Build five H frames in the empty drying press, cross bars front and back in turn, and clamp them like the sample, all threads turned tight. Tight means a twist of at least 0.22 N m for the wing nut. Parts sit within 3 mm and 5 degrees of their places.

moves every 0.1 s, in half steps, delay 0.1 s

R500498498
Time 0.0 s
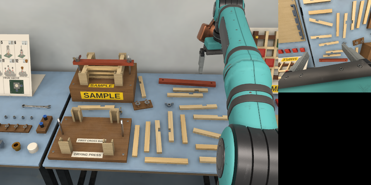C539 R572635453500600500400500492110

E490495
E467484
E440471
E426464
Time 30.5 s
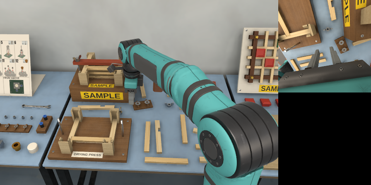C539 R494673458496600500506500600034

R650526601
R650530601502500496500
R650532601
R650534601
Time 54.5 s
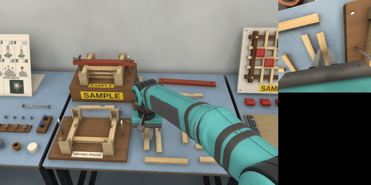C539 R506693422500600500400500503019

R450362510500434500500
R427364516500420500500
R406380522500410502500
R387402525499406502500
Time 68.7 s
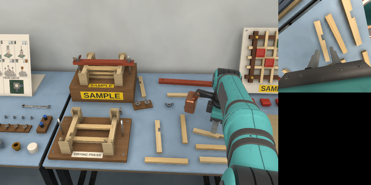C539 R574687427499600500464500407034

hold
hold
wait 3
R497500499
hold
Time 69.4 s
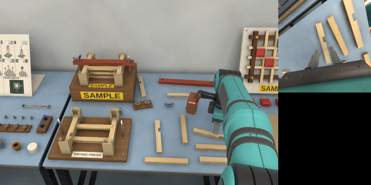C539 R575688427500600500465500407034

hold
hold
R500518500
R500536500
R498550501
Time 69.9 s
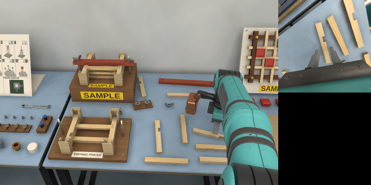C539 R575689427500600500464500407034

R499548498
R499536498
R499524498
hold
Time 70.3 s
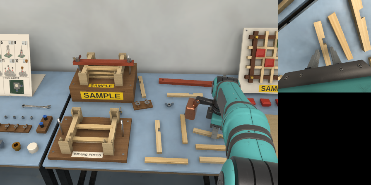C539 R575696428500600500464500407034

hold
R499500498
hold
hold
R499498498500500500477
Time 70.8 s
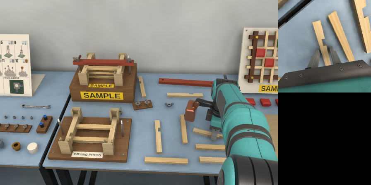C539 R574698428500600500464500407034

hold
hold
hold
R497482499
R489454498500504500500
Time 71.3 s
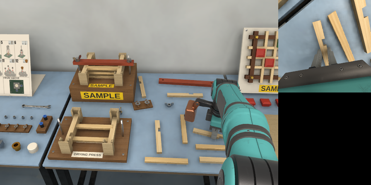C539 R574698428500600500464500407019

R463428497500512500500
R424414497500524500500
R384414497500536500500
R359420497500546500500
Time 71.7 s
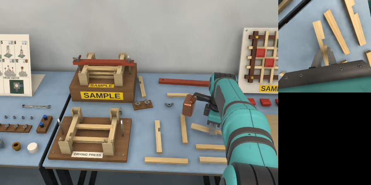C539 R570690428500600500460500409019

R343428496501554502500
R336436494501560502500
R333442494499566503500
R330448495500568503500
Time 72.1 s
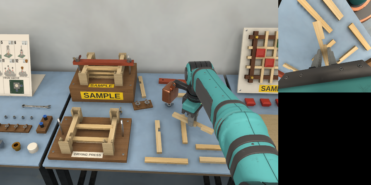C539 R547678427501600500436501423019

R330452496500570503500
R329454495500570503500
R328458496501570503500
R327460494499568502500
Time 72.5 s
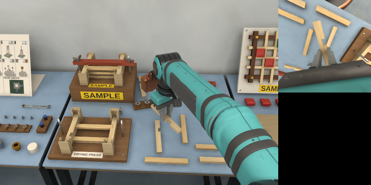C539 R520670427501600500412501452019

R326464494499564502500
R325470495499560502500
R331484493500552502500
R343506495500542502500
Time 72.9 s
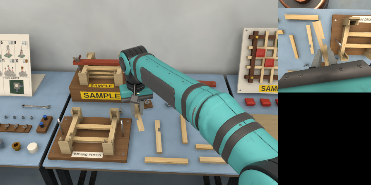C539 R493664426501600500401501485019

R378534495500530502500
R424562497500518502500
R466566499
R490548498
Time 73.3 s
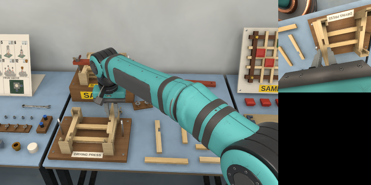C539 R472668426501600500400501505019

hold
hold
hold
hold
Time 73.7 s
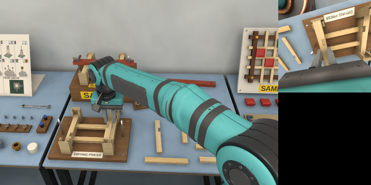C539 R471674426500600500400500506019

hold
hold
hold
hold
R504496498
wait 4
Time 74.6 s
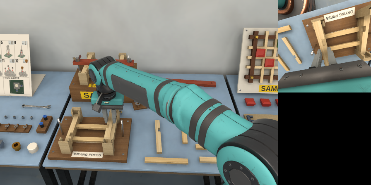C539 R471674426500600500400500506019

R502510500
R502522502
R502534502
R502540500
R502550498
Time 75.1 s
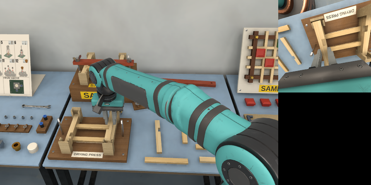C539 R471677426500600500400500506019

R502558498
R502550498
R502536498
R502518498
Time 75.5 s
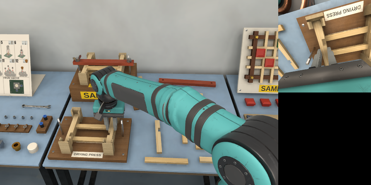C539 R471685426500600500400500506019

hold
hold
hold
hold
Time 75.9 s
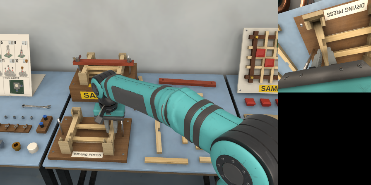C539 R471688426500600500400500506019

R502498500500500500512
hold
hold
hold
